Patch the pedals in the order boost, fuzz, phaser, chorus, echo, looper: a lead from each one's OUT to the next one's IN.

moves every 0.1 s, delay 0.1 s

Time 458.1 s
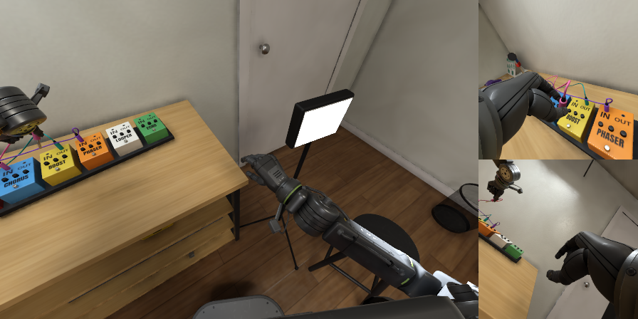C548 R503602327447557562462418543015t513520604i513559605m505536562r492534555l482533550e597613252 L360587347481588543598521502004t513473604i514452605m505462553r491464547l482465543e374541254 E494549

L497503558515491494500t503486495i502512495r500499500e526502551
L497509562517489494500t503484494i502515494e532508555
L497516562518489494500t503481493i503517493e537515556
L497528555518489494500t502480492i503520491e538526552
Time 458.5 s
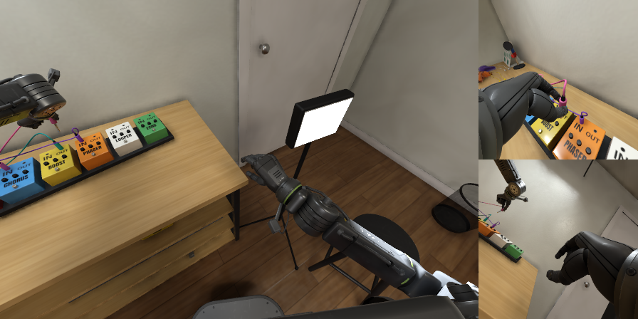C548 R503602326447557562463418543015t513520604i513559605m505536562r492534555l482533550e597613252 L358588366481582555598513515003t514472604i514451605m505462553r492464547l482465543e381541269 E494549

L498537546518490494500t502479491i502523489e538532547
L499542531514492495500t504479491i496524488e531534534
L500540518510494496500t507479491i501524488
L500532507506497498500i503523489
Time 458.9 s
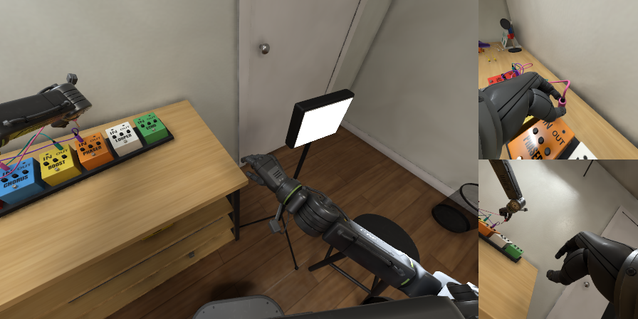C549 R502602326447557562463418544015t513520604i513559605m505536562r492534555l482533550e597613251 L357602382480572567596501527002t510471604i514452606m505462553r492464547l482465543e395553286 E494549

L500523501
L500514499t506481492i503520491
Lt504488496i502513495
L501503499t502490497i501510496
